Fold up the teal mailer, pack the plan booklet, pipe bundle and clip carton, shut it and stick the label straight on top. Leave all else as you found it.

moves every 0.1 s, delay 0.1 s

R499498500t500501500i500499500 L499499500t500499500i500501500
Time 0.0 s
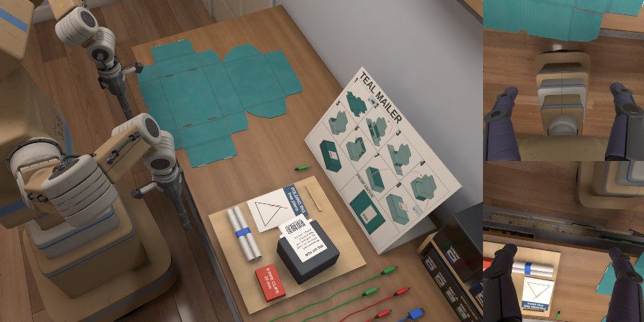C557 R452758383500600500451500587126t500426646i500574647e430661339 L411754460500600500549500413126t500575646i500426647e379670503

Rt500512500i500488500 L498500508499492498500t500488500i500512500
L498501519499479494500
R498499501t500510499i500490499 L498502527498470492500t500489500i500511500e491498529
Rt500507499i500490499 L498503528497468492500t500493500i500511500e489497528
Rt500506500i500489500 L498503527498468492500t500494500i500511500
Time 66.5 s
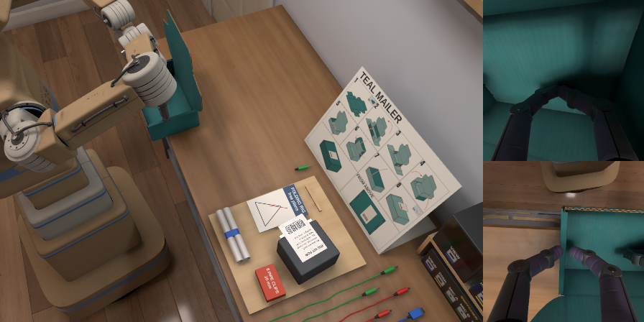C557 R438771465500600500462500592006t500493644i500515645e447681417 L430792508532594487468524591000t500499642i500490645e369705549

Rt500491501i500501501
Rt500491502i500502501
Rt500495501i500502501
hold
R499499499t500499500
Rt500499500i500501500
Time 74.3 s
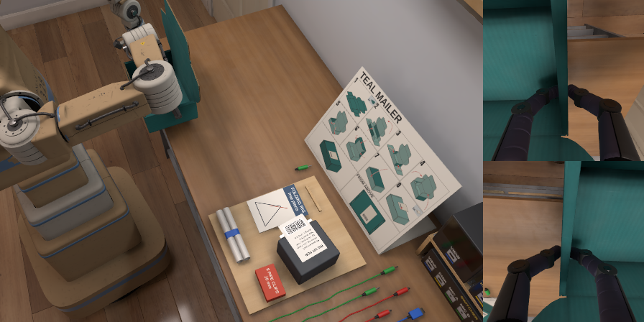C557 R447771469518598507462500592003t500491645i500510645e449687417 L424771524518598507462500592002t500510645i500491645e369691547

R498484500e499492500 L499485499e500495497
L498494499e500503498
hold
hold
hold
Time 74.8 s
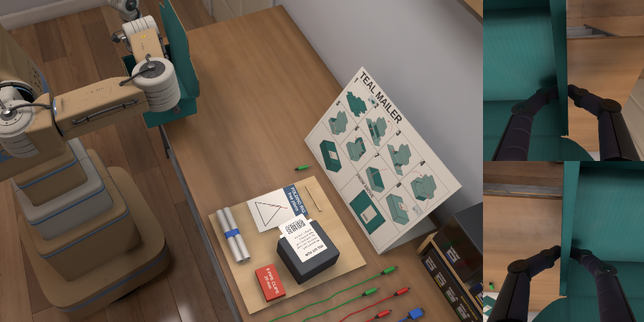C557 R447766469518598507462500592003t500491645i500510645e449685417 L424766524518598507462500592002t500510645i500491645e369690547

L499498499
B501499498
B505490489
B510476474
B515463460
B518458454
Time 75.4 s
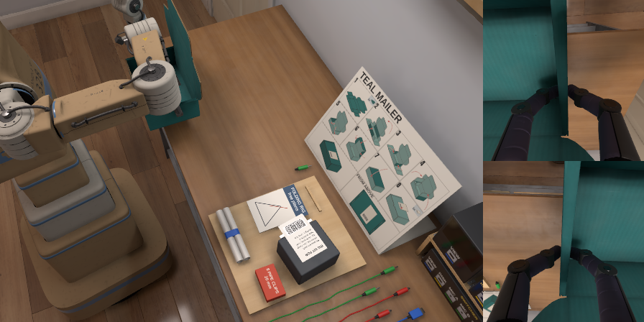C557 R449766466519598506464501593003t500491645i500510645e452685410 L428766522519598507464501593002t500510645i500491645e377690543

B517461457
B512473470
hold
hold
hold
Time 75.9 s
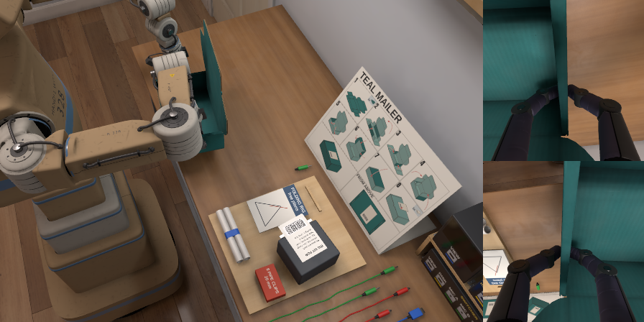C557 R468767437519598505477500597003t500491645i500510645e461685386 L454766496519598505477499597002t500510645i500491645e402690528

hold
hold
hold
hold
hold
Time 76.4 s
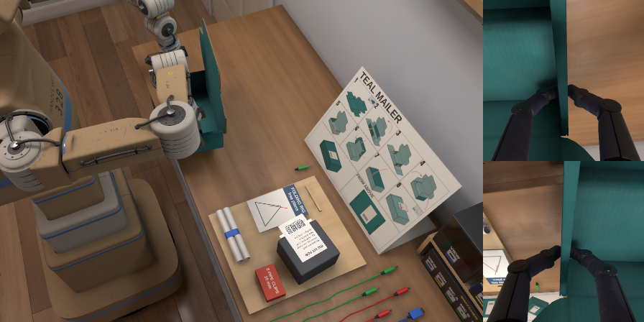C557 R467766438519598504477500597003t500491645i500510645e461685386 L453766496519598505477500597002t500510645i500491645e402690527

hold
hold
R500501499 L499501499
R508511498500497500500e501501498 L503511497500498500500e503501492
R517522496500495500500e501500496 L507521493500495500500e506501484
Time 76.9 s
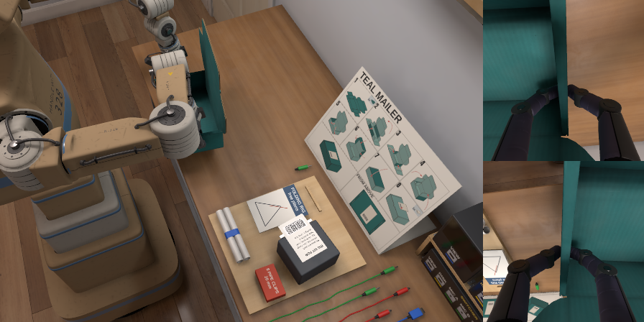C557 R468767438519598504476500597003t500491645i500510645e461685386 L453767496519598505476500597002t500510645i500491645e402690527

R524524495500494500500e500501495 L511523490500493500500e508502477
R526520494501493500500e500504494 L513521489500492500500e509504472
R525514495501492499500e501507493 L512516490500492499500e507506474
R523511495501493499500e501511495 L509513491500494499500e505506477
R513510498e500513499 L504511495500497499500e504508485
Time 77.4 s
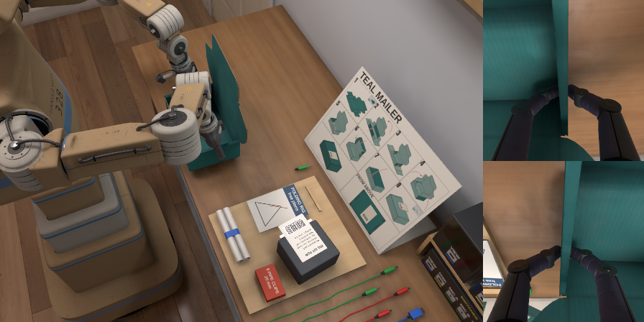C557 R480778436518598506466500594003t500491645i500510645e462686383 L459778492518598507465500594002t500510645i500491645e406692516

R503512499500499500500t500529481 L501511498
R498508501 L498507500
hold
hold
hold
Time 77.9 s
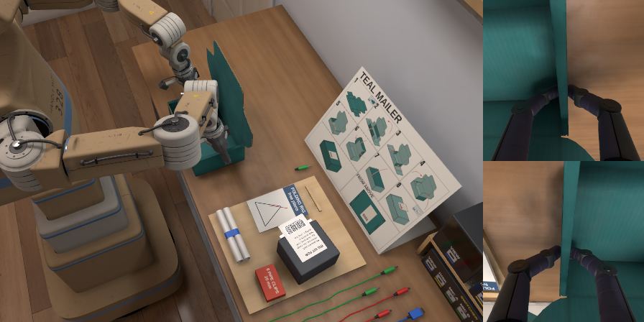C557 R483783435518598507463500593003t500491645i500510645e462691383 L461783491518598507463500593002t500510645i500491645e406694513

Rt500516492i500476487 Lt500484492i500524487
Rt500501500i500499500 Lt500499500i500501500
Rt500498500i500502500 Lt500502500i500498500
Rt500496500i500504500 Lt500504500i500496500
Rt500492500i500508500 Lt500507500i500491500
Rt500491499i500508500 Lt500508500i500490500
